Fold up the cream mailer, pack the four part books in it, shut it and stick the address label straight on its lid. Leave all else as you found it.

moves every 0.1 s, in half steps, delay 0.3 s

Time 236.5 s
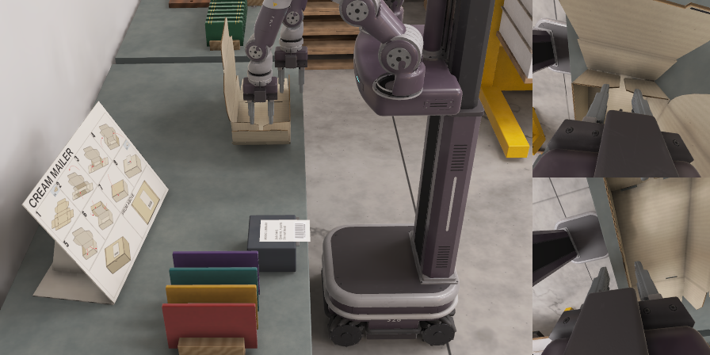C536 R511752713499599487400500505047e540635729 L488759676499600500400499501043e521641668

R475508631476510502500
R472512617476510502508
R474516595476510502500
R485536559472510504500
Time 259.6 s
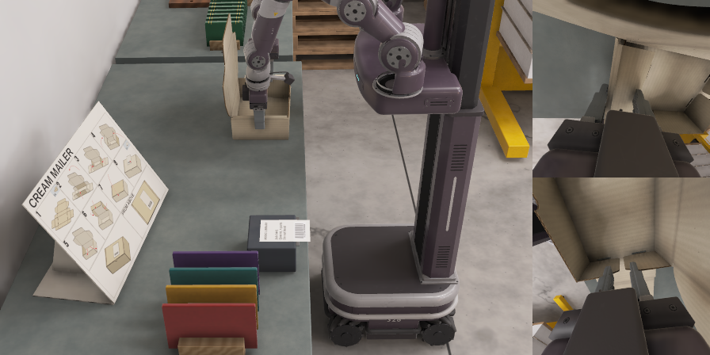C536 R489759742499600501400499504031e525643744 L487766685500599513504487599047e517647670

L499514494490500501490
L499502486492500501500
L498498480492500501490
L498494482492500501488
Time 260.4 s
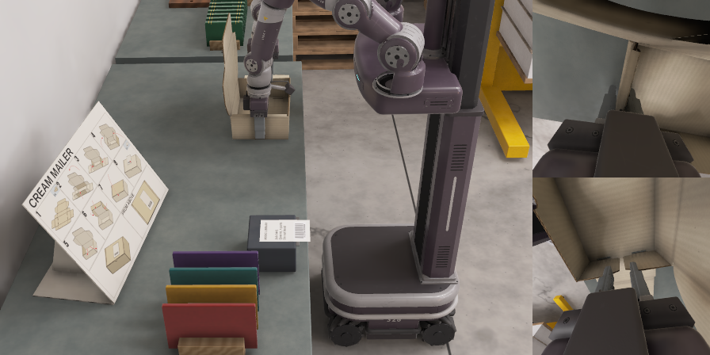C536 R489759742499600500400499504032e525643744 L487774681499600493504507600020e514653676

L500498496
hold
hold
hold
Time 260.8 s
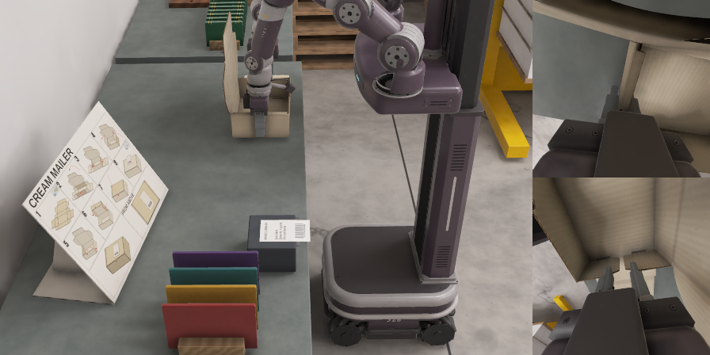C536 R489759742499600501400499504032e525643744 L487772680499600493504507600014e515652675

hold
hold
hold
hold
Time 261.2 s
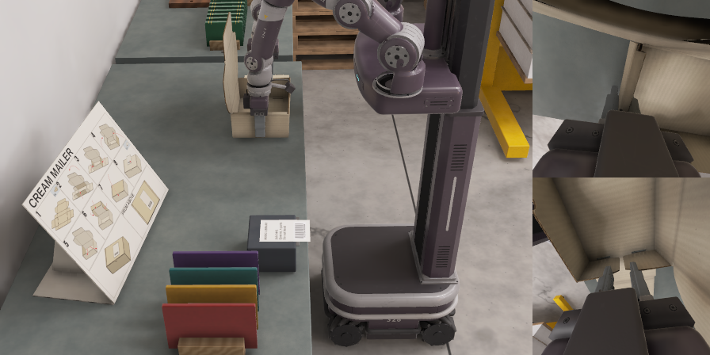C536 R489759742499600501400499504032e525643744 L487772680499600493504507600014e515652675

L501502492490498499500
L499504488482498500510
L501506486478500500500
L501508488480500500494
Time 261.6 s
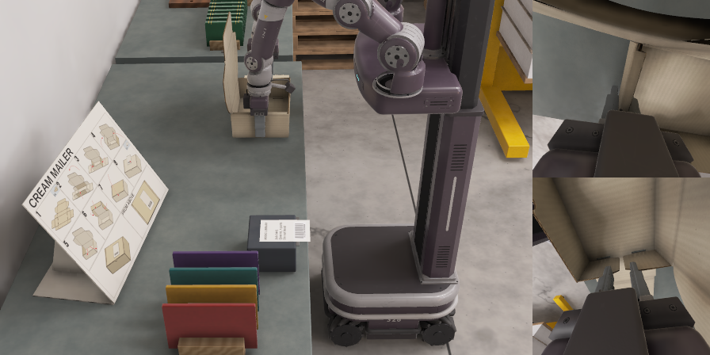C536 R489759742499600501400499504031e525643744 L487772680499600493504507600014e515652675

L499506494486500499490
L502506496
hold
hold
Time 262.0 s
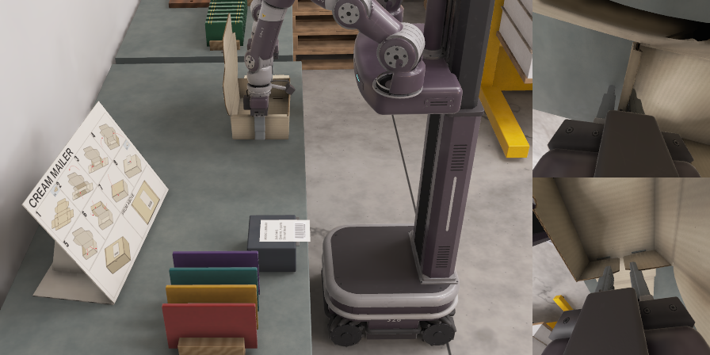C536 R489759742499600501400499504031e525643744 L487774679498598483504518598021e515654679

L502502498494500499490
hold
hold
hold
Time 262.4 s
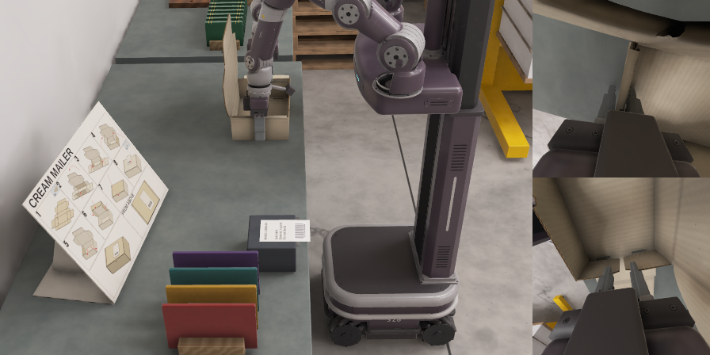C536 R489759741499600501400499504032e525643744 L487774678498598482504518598022e514655679

hold
L502500498500498498510
L502492498508498499509
L498464504516500499500
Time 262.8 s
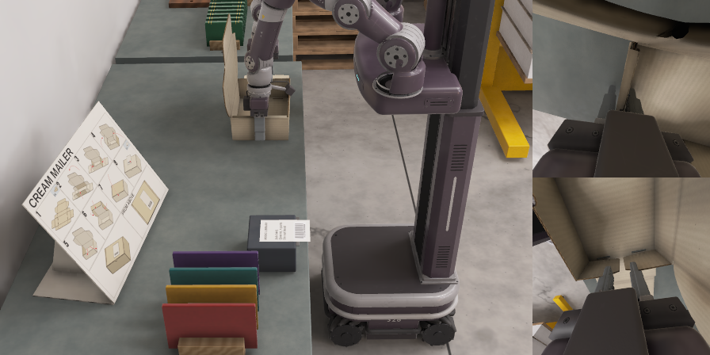C536 R489759741499600501400499504032e525643744 L487774678498599483504517598021e514655679

L499434512524500500497
L499414508518500500500
L500410502506498499494
L500436500496486500500
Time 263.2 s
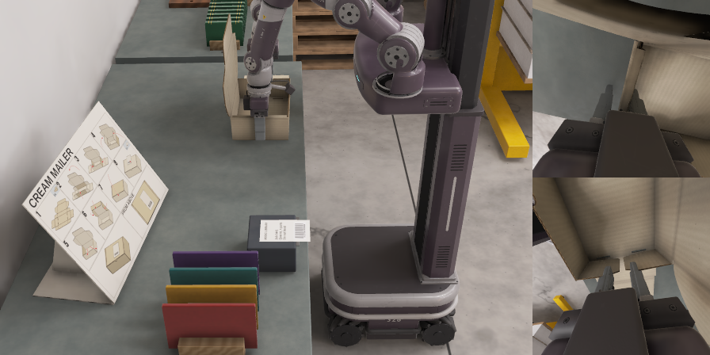C536 R489760742499600501400499504031e525643744 L487771679499600491504509599031e515651675

R506514499500500498497 L500468502492474501477
L500492504490468501500
L498504504492468501500
L498516504496478500500
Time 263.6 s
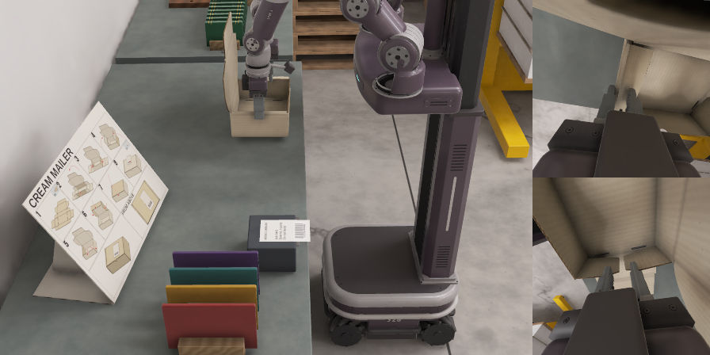C536 R489760742499600501400499504032e524643744 L487755680499600497500503600023e523640671

L498524504498488500500
L499528506
L499526506
L501516506
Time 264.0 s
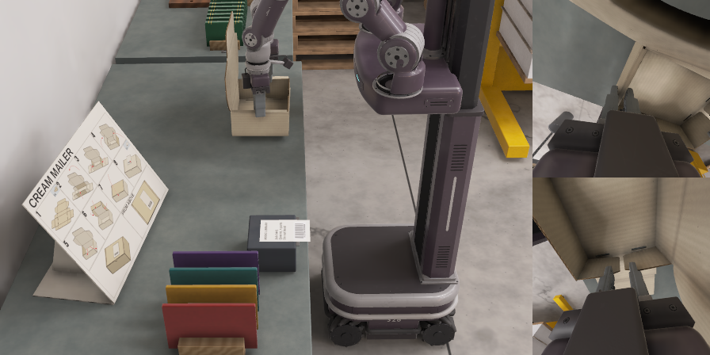C536 R489760741499600501400499504029e524643744 L487756680499600491483509598015e523640673

hold
hold
L499510506
L499516506
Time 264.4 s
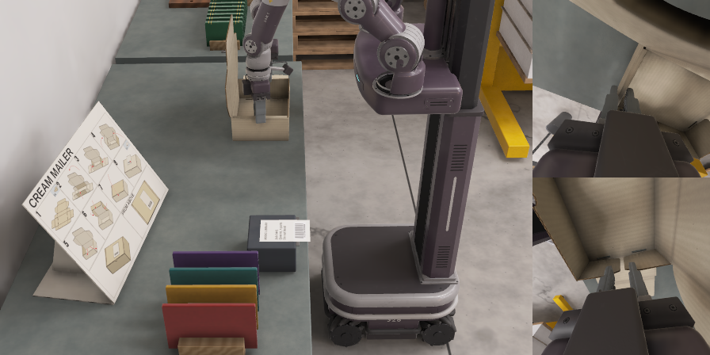C536 R489760741499600501400499504028e524643744 L487760680499600491482509598015e521643674

R506514503
hold
hold
hold
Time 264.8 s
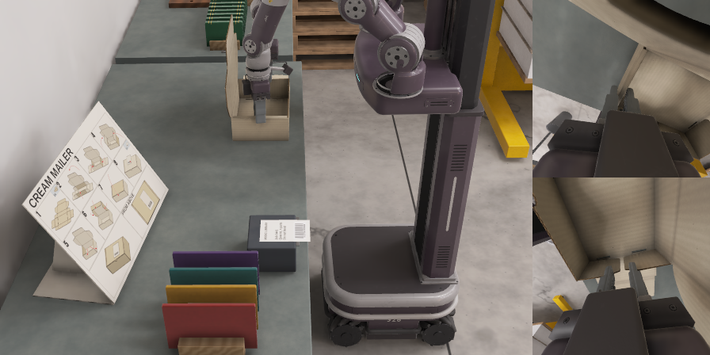C536 R489760741499600501400499504028e524643744 L487760680500600490481510598015e520644674

hold
L498510502502494502517
L498502500
R506514501498500498503 L500490498
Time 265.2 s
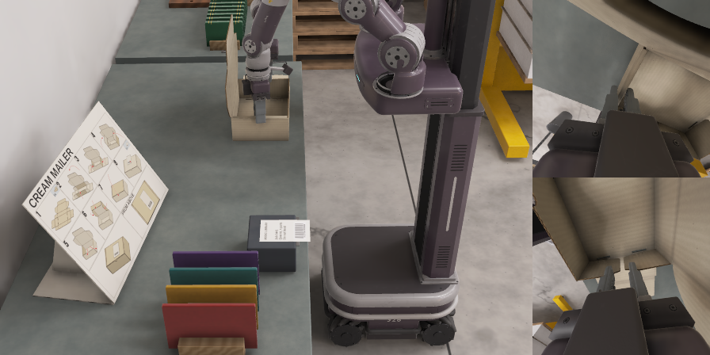C536 R489760741499600501400499504028e524643744 L487760680500600490482510598015e520644674

L502478498500498500497
L502470498
L500466500500494500486
L500472502502468502500
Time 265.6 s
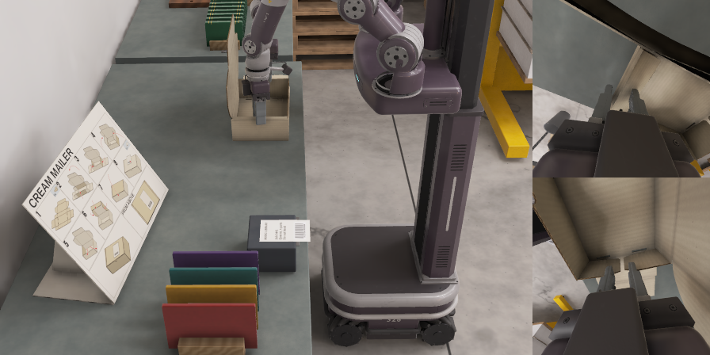C536 R489760742499600500400499504027e524643744 L487760680499600491480509598033e521643674

L500486504504444504484
L500496504502444504500
L500502502500456502500
L500502502500476502500
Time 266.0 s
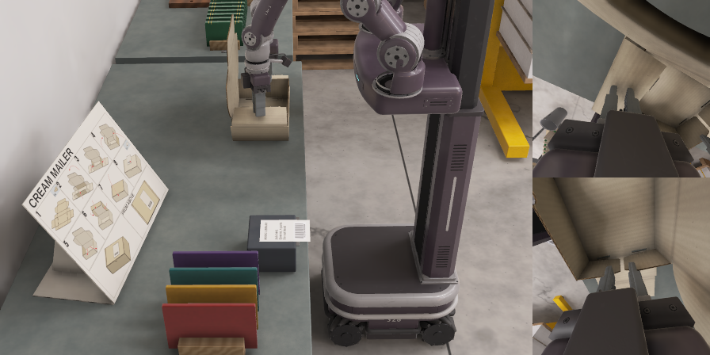C536 R489760742499600500400499504027e524643744 L487754680500600492470508595016e524640673

L500502500
R506512499 L502508500
L502516500
L502520500
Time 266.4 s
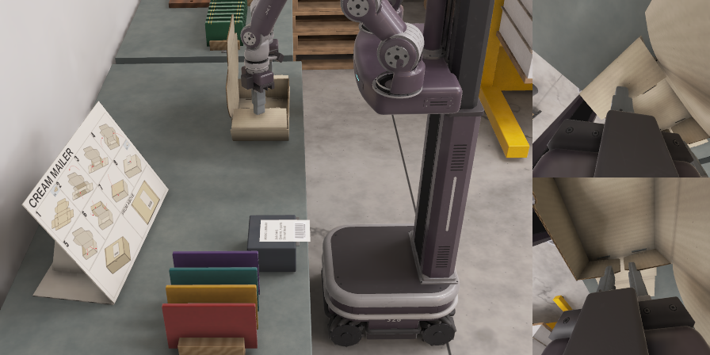C536 R489760742499600500400499504027e524643744 L487754680501600493441506581000e523640672

L502520500
L502522500
L502526500
L502528500
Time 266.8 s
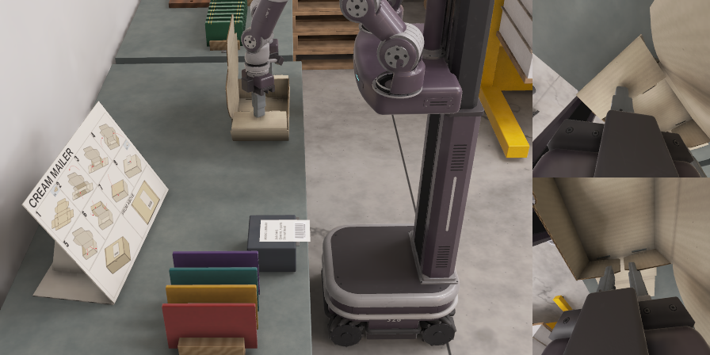C536 R489760742499600500400499504028e524643744 L487757680500600493441506581000e522641673

hold
hold
hold
hold
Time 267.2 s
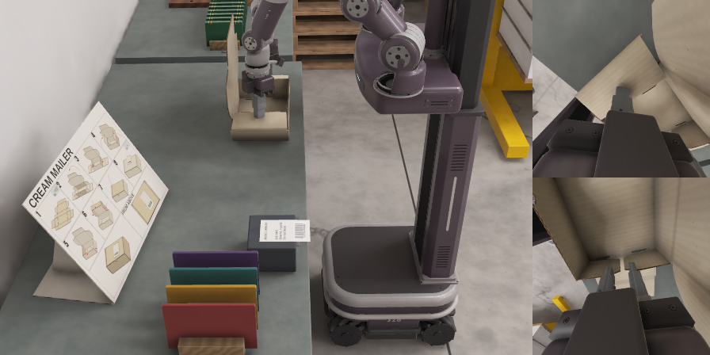C536 R489760742499600500400499504028e524643744 L487757680500600494441505581000e521642673

hold
hold
hold
hold
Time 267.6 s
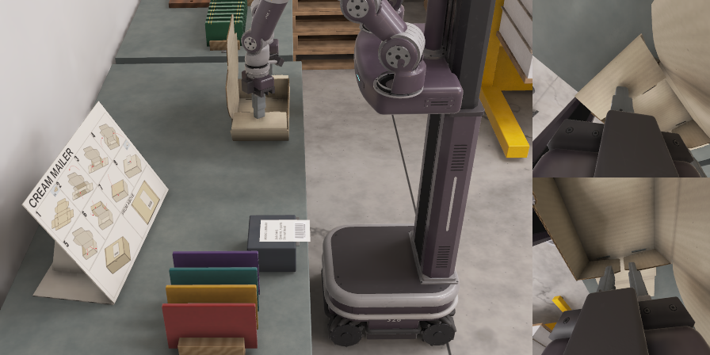C536 R489760742499600500400499504028e524643744 L487757681500600494441505581000e521642673

hold
hold
hold
hold
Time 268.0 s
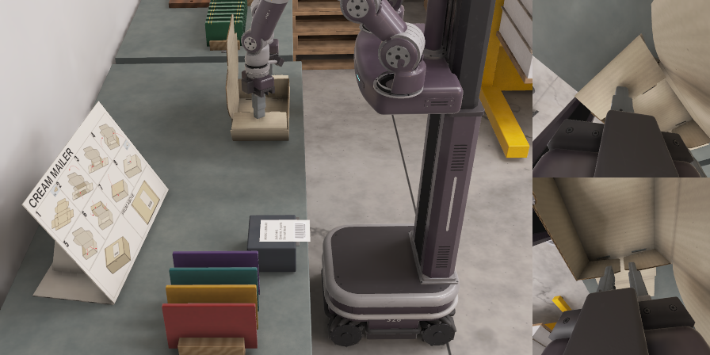C536 R489760742499600500400499504028e524643744 L487757681500600494441505581000e521642673

hold
hold
hold
hold
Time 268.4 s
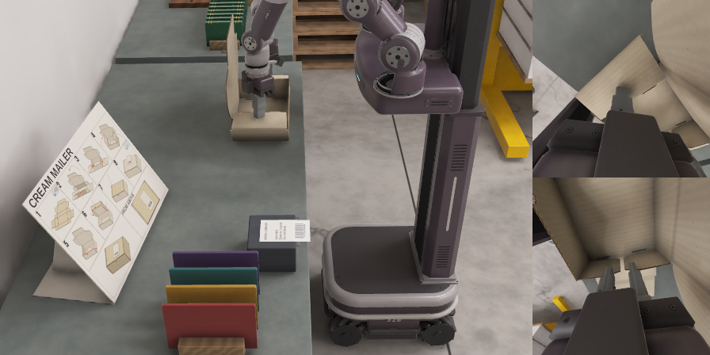C536 R489760742499600500400499504028e524643744 L487757681500600494441505581000e521642673

hold
hold
hold
hold
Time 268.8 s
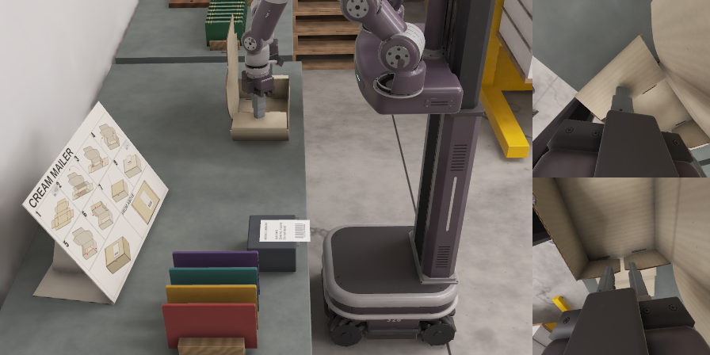C536 R489760742499600500400499504028e524643744 L487757681500600494441505581000e521642673

hold
hold
hold
hold
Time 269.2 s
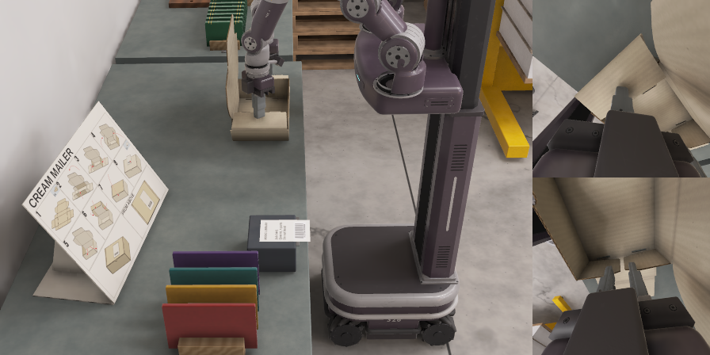C536 R489760742499600500400499504028e524643744 L487757681500600494441505581000e521642673

hold
hold
hold
hold
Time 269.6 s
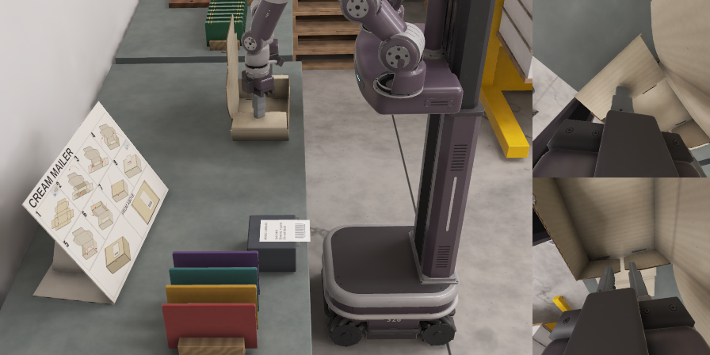C536 R489760742499600500400499504028e524643744 L487757681500600494441505581000e521642673

hold
hold
R506514501 L502500496508510503500
R506516499 L501476492519524506517
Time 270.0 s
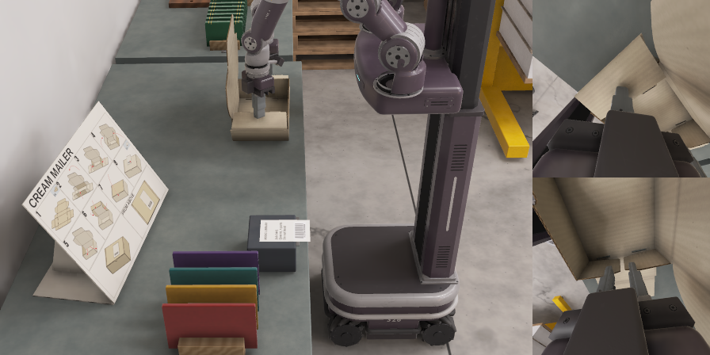C536 R489760742499600500400499504028e524643744 L487757681500600494441505581000e521642673

R506516499 L501466486525540510500
L502472482529550514523
L502484472529554516500
L499490466530556518500
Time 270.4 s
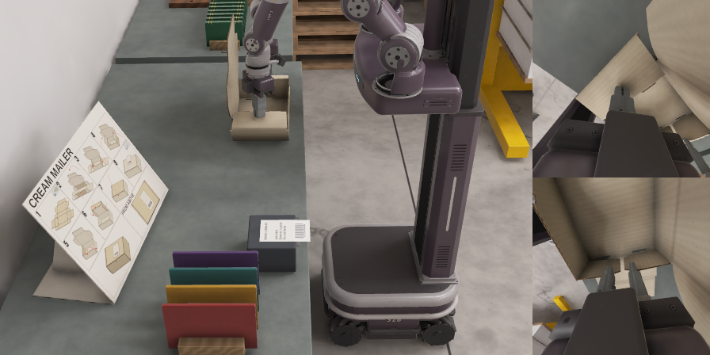C536 R489760742499600500400499504027e525643744 L487756680498600501448498585016e523639670

L500500472534550517519e487510437
L503512484539542515500e472528436
L501522494539528513508e467540443
L500530498533514509500
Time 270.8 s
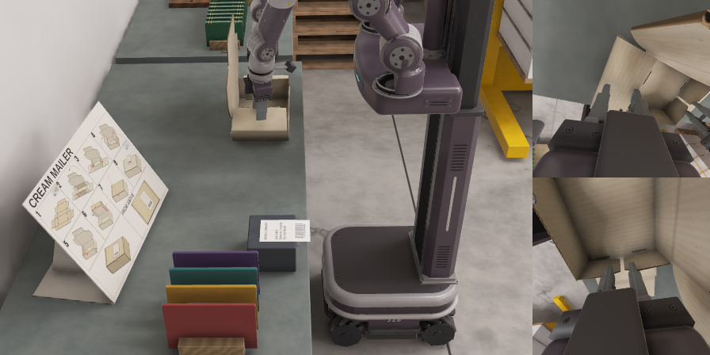C536 R489760742499600500400499504027e524643744 L487751675493597524484475595039e526636658

L500526500522506504500
hold
L500502502502500502500
L502500502
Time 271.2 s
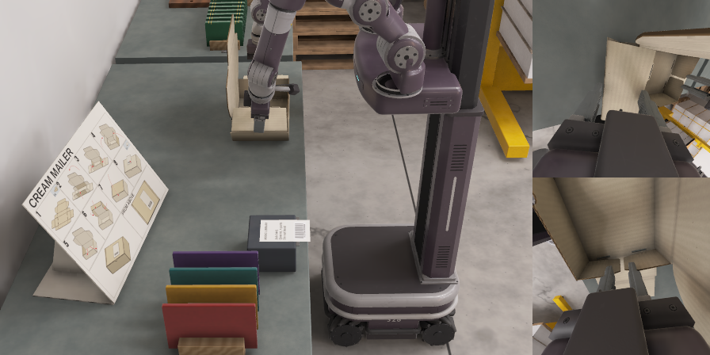C536 R489760742499600500400499504027e524643744 L487755672492586551507450586066e519643646

hold
hold
hold
L502504496502500500504
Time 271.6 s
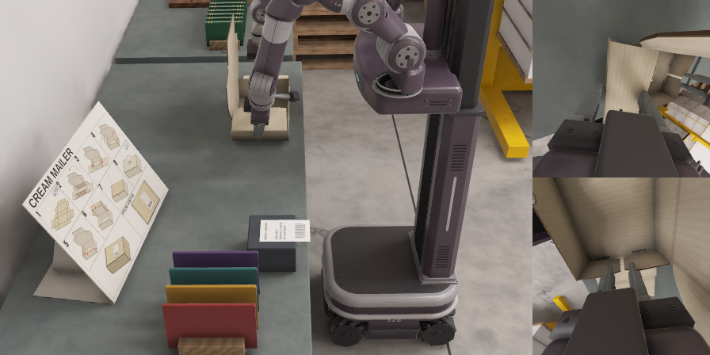C536 R489760742499600500400499504027e524643744 L487757672492583555509446584066e518646644

L501510494504500500500
L502516502506502499500
L501518512506502499493
L502508520
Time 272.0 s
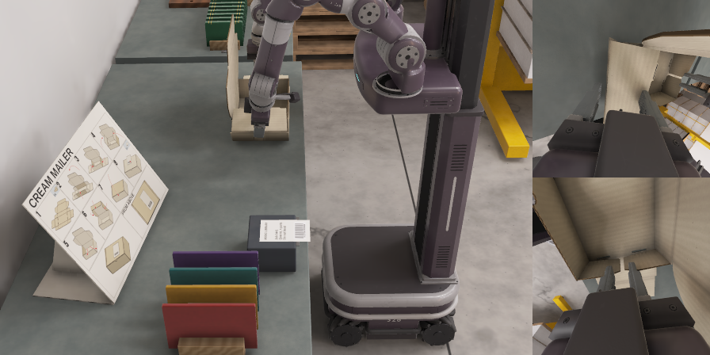C536 R489760742499600500400499504027e524643744 L487758671492583556508445583071e518646644

L502496526498498500495
L502490528492498499500
L500490528486498495500
L500494528473500494500
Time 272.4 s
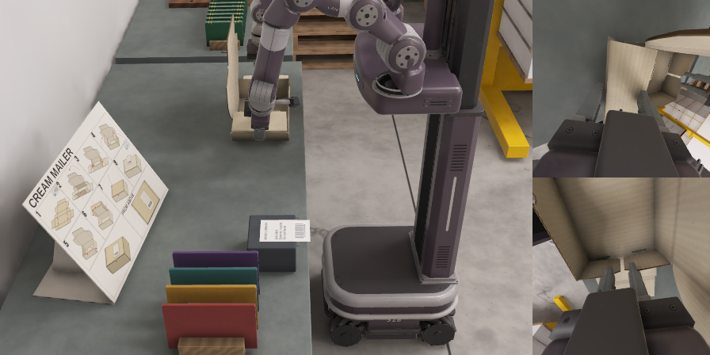C536 R489760742499600500400499504027e524643744 L487760674493581558509442581060e515649643

L501500530463498491495
L501502530459498491500
L498506526459498493500
L499520514465500495500
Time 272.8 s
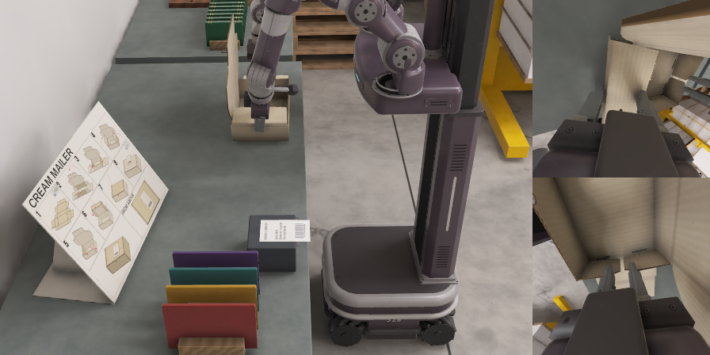C536 R489760742499600500400499504027e524643744 L487759680495589545506455589055e517645652

L498532504474500496492
L500540496476500498500
L501544490476500500495
L501546490476500500500
